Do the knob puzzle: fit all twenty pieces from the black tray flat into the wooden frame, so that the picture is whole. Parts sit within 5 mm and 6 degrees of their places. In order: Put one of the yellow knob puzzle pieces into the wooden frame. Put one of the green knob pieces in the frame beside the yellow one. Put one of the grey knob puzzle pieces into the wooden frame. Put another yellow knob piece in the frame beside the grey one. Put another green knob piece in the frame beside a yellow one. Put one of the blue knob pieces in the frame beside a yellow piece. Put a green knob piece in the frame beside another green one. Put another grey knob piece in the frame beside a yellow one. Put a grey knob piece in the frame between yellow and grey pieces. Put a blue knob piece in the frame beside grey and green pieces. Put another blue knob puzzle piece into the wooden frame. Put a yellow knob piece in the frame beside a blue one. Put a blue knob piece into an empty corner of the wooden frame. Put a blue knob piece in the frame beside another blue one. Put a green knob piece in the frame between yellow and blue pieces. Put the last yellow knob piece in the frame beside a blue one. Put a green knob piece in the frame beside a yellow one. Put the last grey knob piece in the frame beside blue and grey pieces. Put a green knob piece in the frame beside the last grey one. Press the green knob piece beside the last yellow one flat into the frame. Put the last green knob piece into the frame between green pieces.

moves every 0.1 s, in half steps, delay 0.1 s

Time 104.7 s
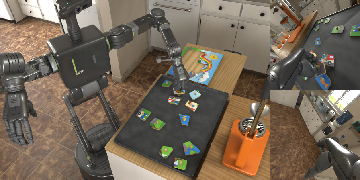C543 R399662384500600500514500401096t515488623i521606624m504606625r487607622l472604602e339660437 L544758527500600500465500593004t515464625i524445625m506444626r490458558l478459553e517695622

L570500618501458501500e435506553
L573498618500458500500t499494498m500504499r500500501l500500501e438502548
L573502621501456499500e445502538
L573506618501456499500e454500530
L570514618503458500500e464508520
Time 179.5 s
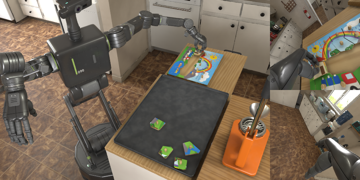C543 R399662384500600500514500401096t515488623i521606624m504606625r487607622l472604602e339660437 L594773635500600500407500536004t515466624i523447626m506445625r490458558l478459552e498704636

hold
hold
L500498494499508496500
L502500493496514493500
L502504493497512494500
L500504494499506499500
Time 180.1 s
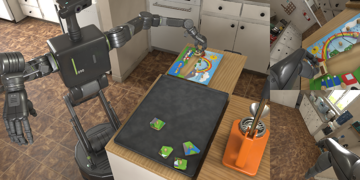C543 R399662384500600500514500401096t515488623i521606624m504606625r487607622l472604602e339660437 L594773634503600498409503542004t515466624i523447626m506445625r490458558l478459552e498707635

L499504496
L500504497
L500506500
L501504499
L499504499
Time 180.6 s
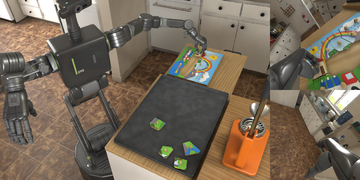C543 R399662384500600500514500401096t515488623i521606624m504606625r487607622l472604602e339660437 L595775634503600498410504543004t515466624i523447626m506445625r490458558l478459552e499708635

L500502497
hold
hold
hold
L499500499501500499500t500495499i500503499
L497502500t500498500i500501500m500501500
